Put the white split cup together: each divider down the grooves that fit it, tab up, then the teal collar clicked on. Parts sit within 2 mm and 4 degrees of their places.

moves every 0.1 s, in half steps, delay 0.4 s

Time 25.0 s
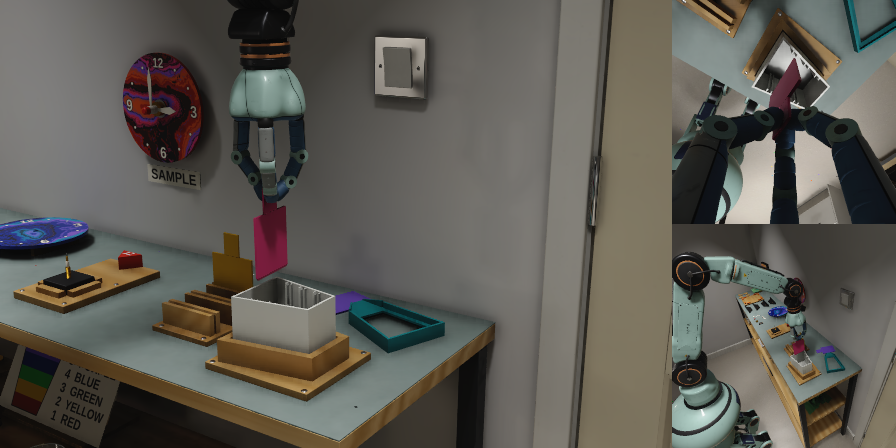C516 R487562501501600499585498448000t500492645i505504645m495504645e436463440

hold
hold
R501508498
R501518498
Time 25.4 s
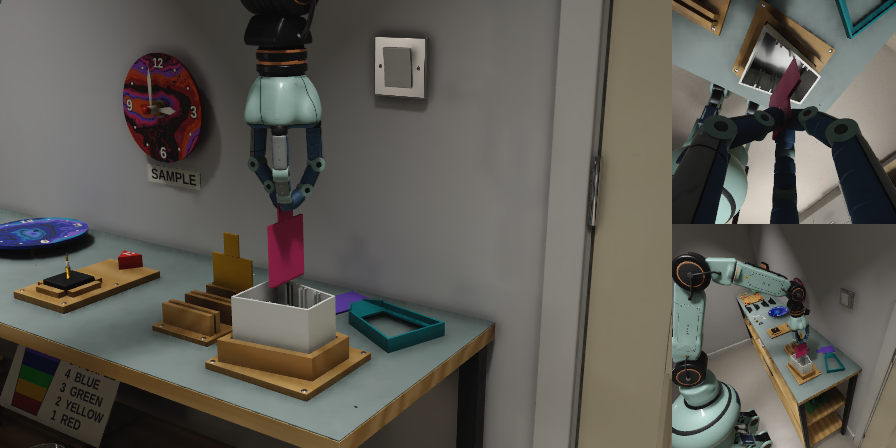C516 R490564499501600499583498444000t500492645i505504645m495504645e437464440

R501524498499498502500
R501524498
R500528500
R500534500
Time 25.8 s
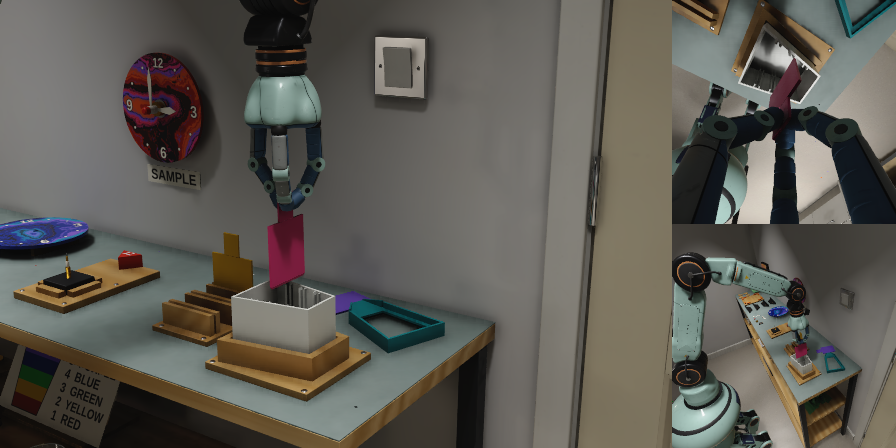C516 R490564499502600498583498444000t500492645i505504645m495504645e437464440

R500550500
R500562500
R500564500
R500558500
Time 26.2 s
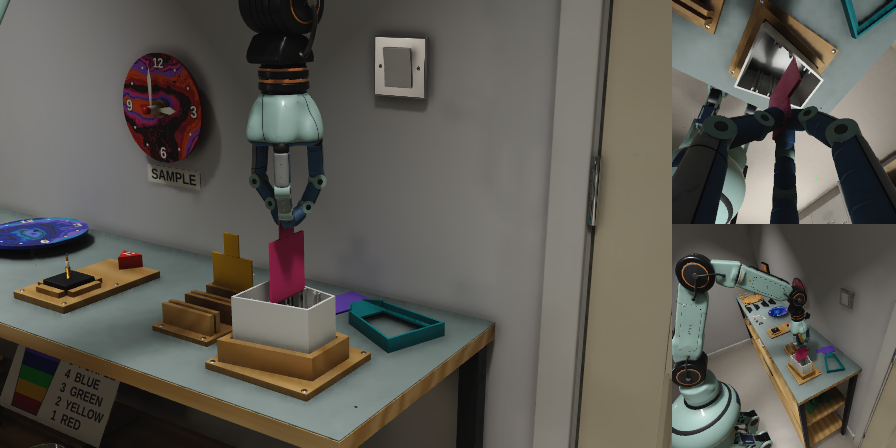C516 R491570498501600498583498444000t500492645i505504645m495504645e439465442

R500542500
R500524500
R500510500
R500504500
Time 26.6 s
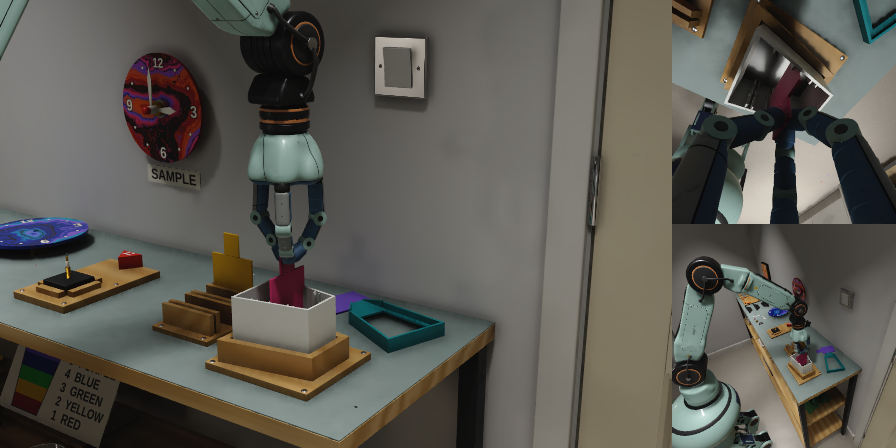C516 R491582498501600498583498444000t500492645i505504645m495504645e443468447

hold
hold
R500502500t500517489i479487483m521487483
R500500500t500500501i499500500m501500500
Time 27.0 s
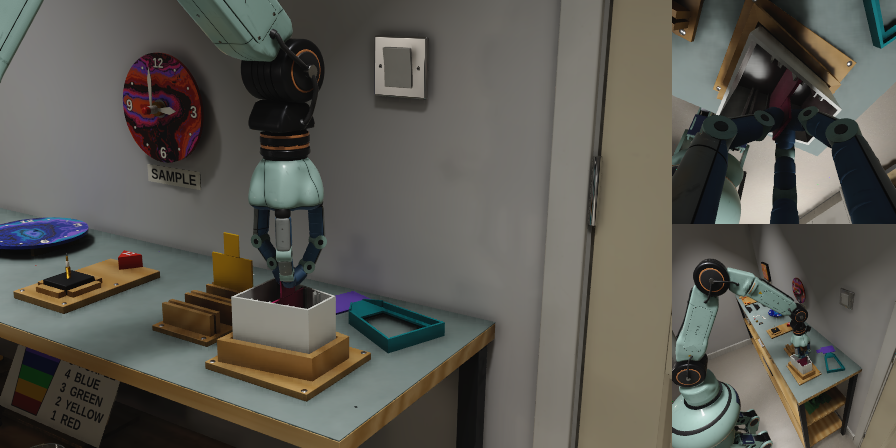C516 R491588498501600498583498444000t500492645i505504645m495504645e445470449

Rt500498500i502501500m498501500
R500496500t500496500i503502500m497502500
R500480500t500490499i509505500m491505500
R498460503500498500500t500482499i514507500m486507500
R492452514502486501500t500487501i513506501
R485452531502468501500t500494501m491504501
R474464553500446500500
R464478570500428500500i502500500
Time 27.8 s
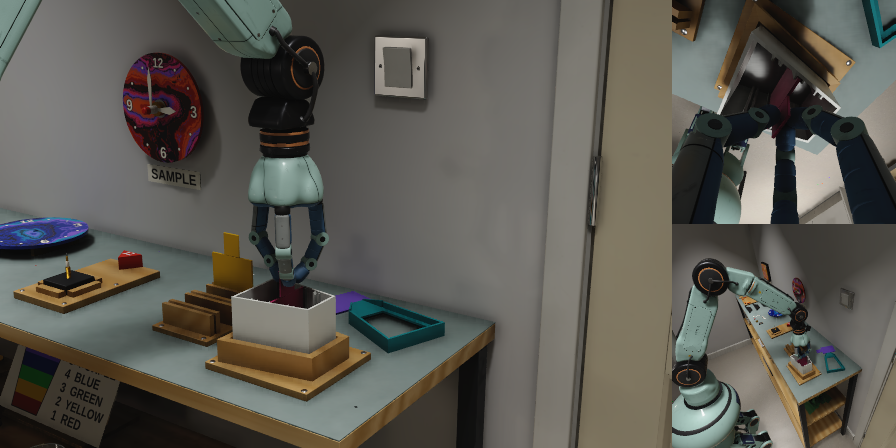C516 R491586498501600498583498444009t500486646i509507646m491507646e444470448

R462492576499418502500m499500500
R463500575500412503500i501500500
R463506575502412501500
R463508572502414501500
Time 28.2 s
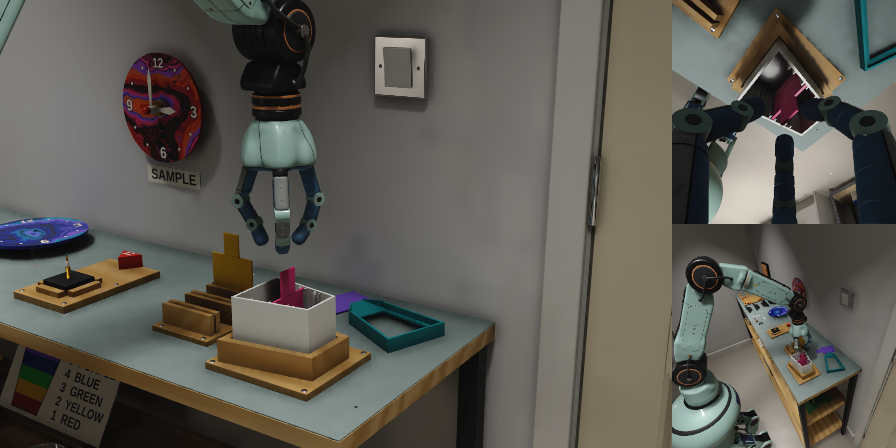C516 R487576505501600499594499466035t500474647i521513646m478513647e440468447

R462510573502416501500
R464512573500422503500
R467512565500438503500
R472512556502456501500
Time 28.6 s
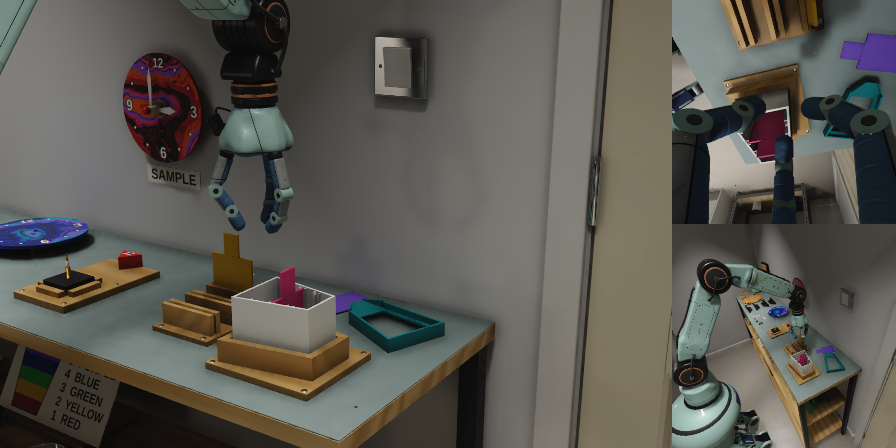C516 R479576521501600499596499529036t500474647i522513646m478513647e439472455

R479510542503476500500
R485508531
R493504517
R499500504500500500500
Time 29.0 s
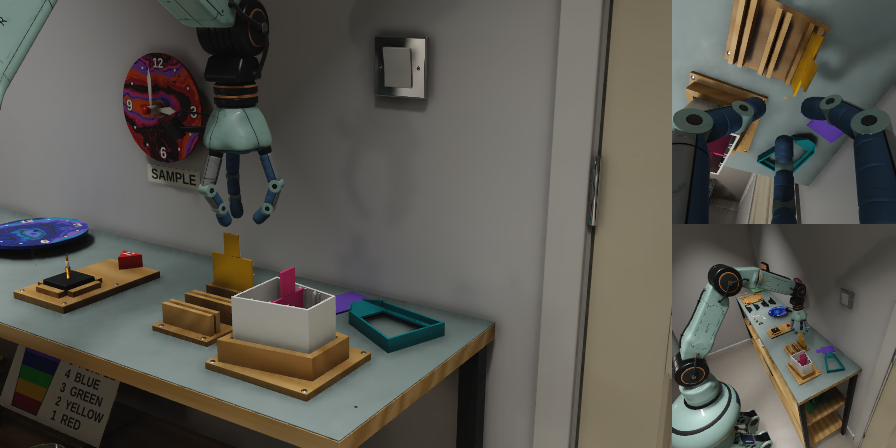C516 R471578537500600499565501576036t500474647i522513646m478513647e438479465

hold
hold
R501520498t500505500i496498500m504497500
R501540498500502500500
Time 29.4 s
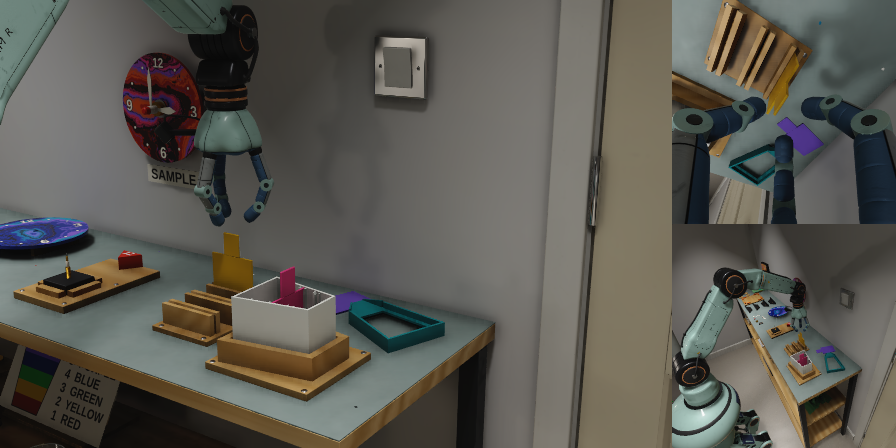C516 R468580544500600500556500583036t500474647i522513646m478513647e438483469

R501544498t500505500i496498500m504497500
R500536500t500505500i496498500m505498500
R500520500t500505500i496498500m505498500
Rt500505500i496497500m505498500
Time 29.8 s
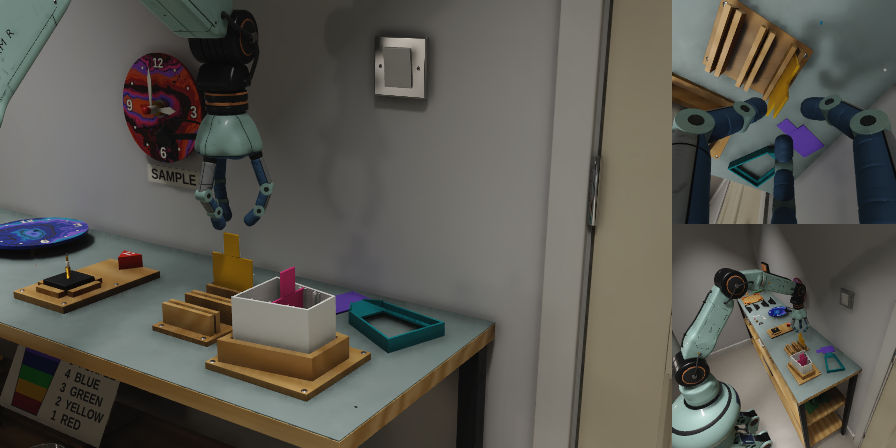C516 R468583544500600500556500583032t500476647i521512647m479512647e438483470

Rt500505500i496497500m505497500
Rt500505500i496497500m505497500
Rt500505500i496498500m505497500
Rt500505500i495498500m505497500
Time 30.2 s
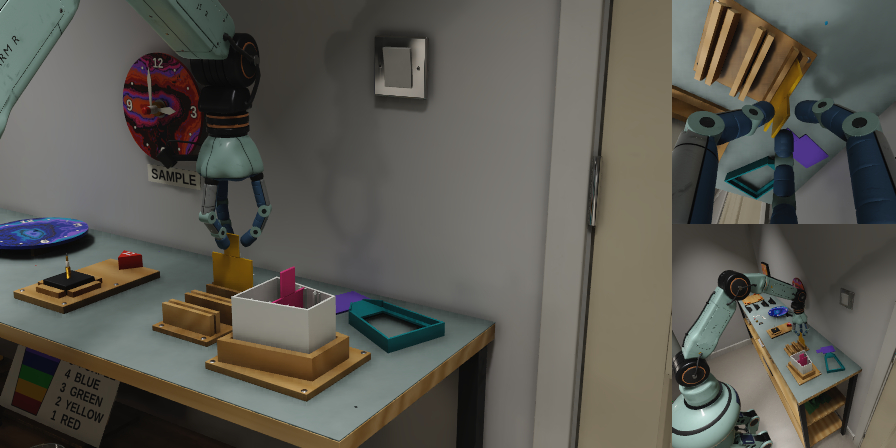C516 R468589544500600500557500582020t500483647i516510647m485509647e439486472

Rt500505500i495498500m505497500
Rt500500499i495497500m501499500
Rt500499499i495496499m500499499
Ri494496499
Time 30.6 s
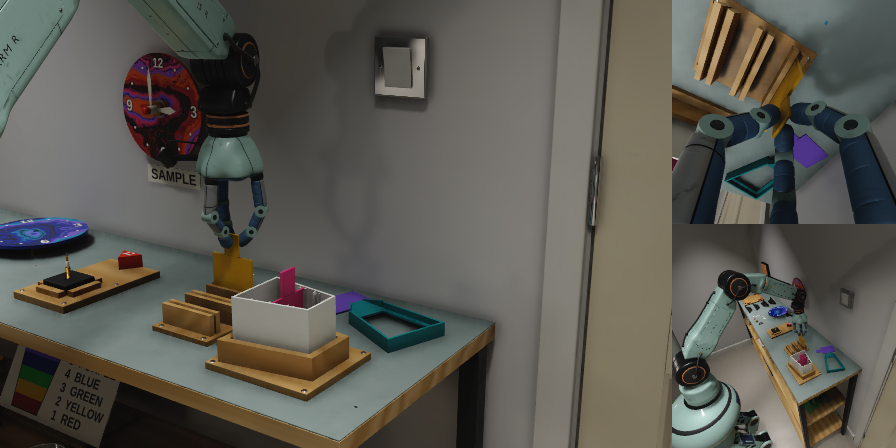C516 R468589544500600500557500582009t500488647i512507647m490506647e439486472

R500498500t500516492i485491489m518489488
R500480500t500529482i472483474m533481472
R500458500t500536473i464478459m540477458
R501436496500506500500i465478460
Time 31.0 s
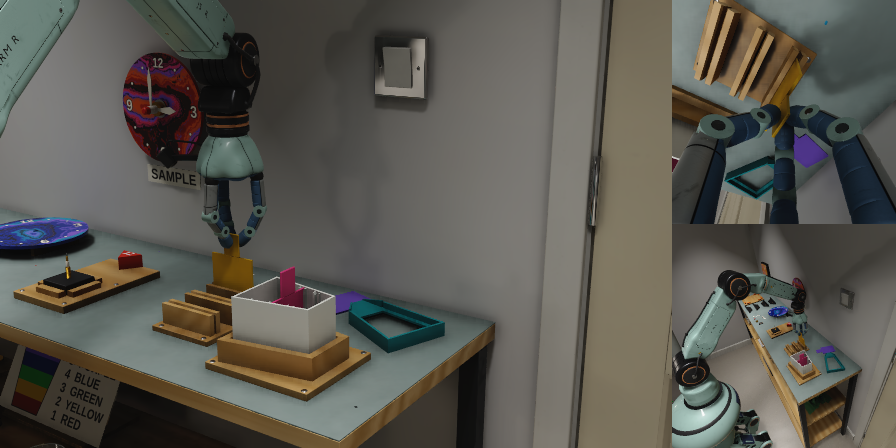C516 R468589544500600500557500582005t500488647i507505647m491505647e439486472

R504424488500518500500t500533475i464478459
R512422469500544500500
R522430449500570500500m537477459
R528446434500586500500
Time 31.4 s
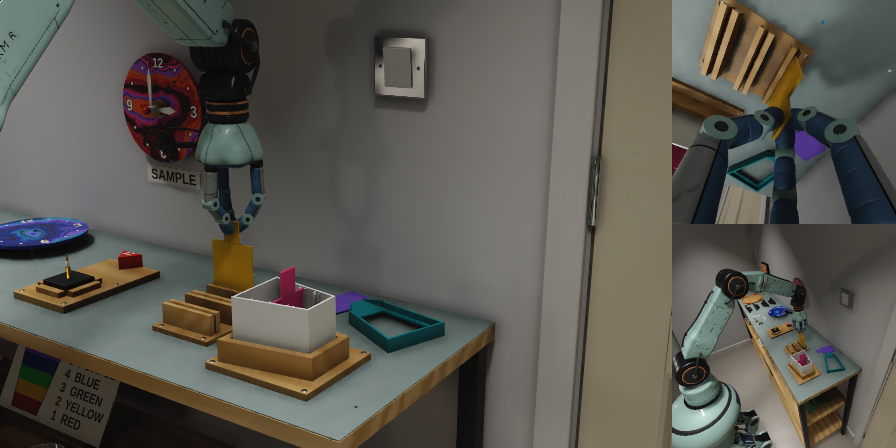C516 R468583544500600500557500582000t500492646i505504646m495504645e438484470

R529464430500590500500
R531478426500592500500
R532486425498592499500
R532492422498588499500
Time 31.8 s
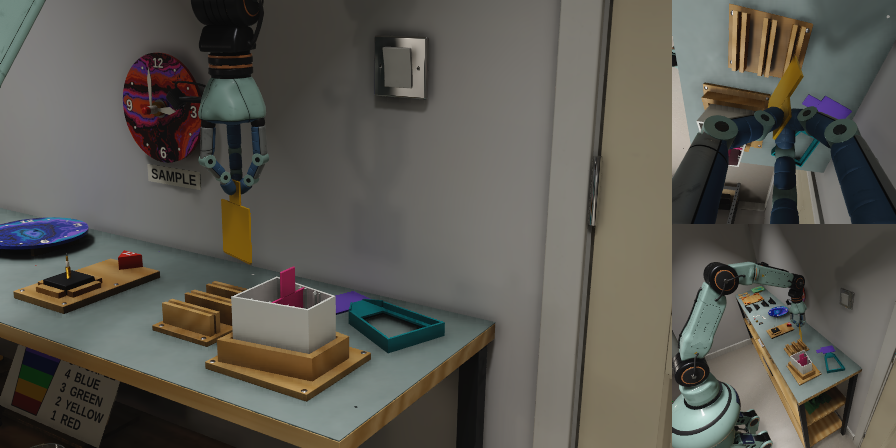C516 R471567536501600501584499554000t500492646i505504646m495504645e437476462

R531498423498582499500
R529502430498568499500
R526506440498548499500
R520508455498526499500
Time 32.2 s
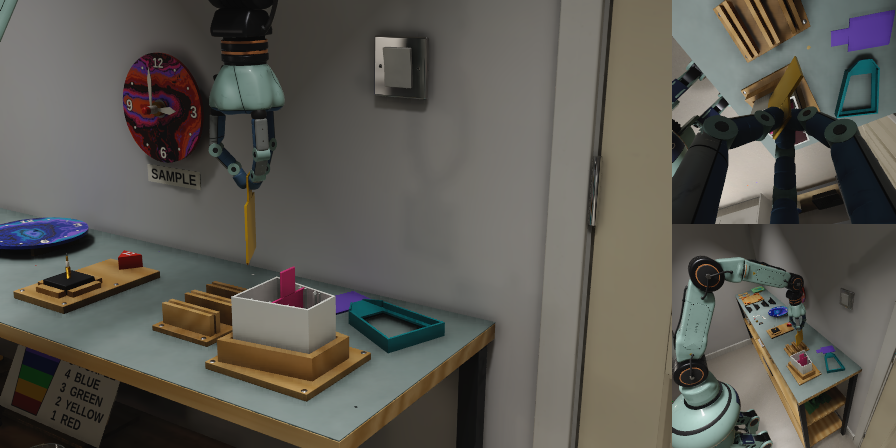C516 R478562519501600500599499488000t500492646i505504646m495504645e436468450

R512510469498510499500
R506508485
hold
hold
